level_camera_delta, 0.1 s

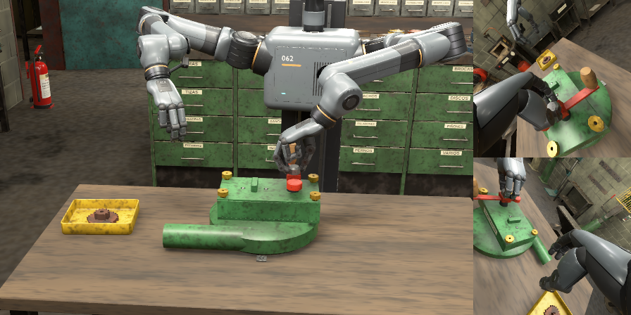R -161 519 1440, -1 100 0, 40 0 -92, 51, tips 17 13 123, 27 80 125, 6 80 125, -13 40 67. L 145 583 1367, -1 100 -2, 100 1 -8, 21, tips 20 -29 123, 25 -66 124, 6 -66 124, -14 -43 56. Base. Camera 763, 0 38 93, 100 0 0

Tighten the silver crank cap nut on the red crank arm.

R500501499500500500501t500500500i500501500m500500500r500500500 L499500498501513500484t499458478i498523492m500521491r500500500 B500500500
